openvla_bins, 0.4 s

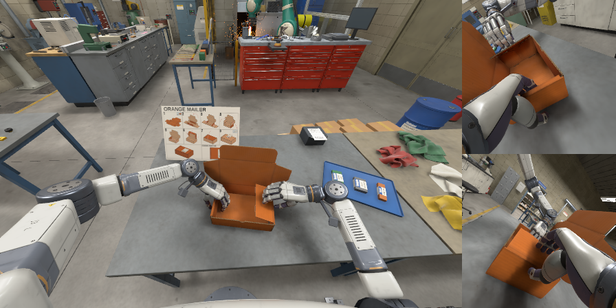R 160 196 611, -59 52 62, -80 -49 -35, 47, tips 15 16 124, 21 79 126, 4 76 125, -13 79 122, -28 80 109. L -64 234 675, 2 85 53, -99 -6 13, 38, tips 15 -20 124, 21 -73 125, 4 -74 125, -13 -75 122, -27 -76 110. Base. Head -2 45. Camera 1460, 0 -71 -70

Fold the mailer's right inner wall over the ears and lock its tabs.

125 138 138 113 151 97 126 128 128 128 128 127 128 128 129 128 128 128 128 128 128 128 128 128 128 128 128 128 109 128 128 128 128 128 128 127 128 128 128 129 128 128 128 128 128 128 128 128 128
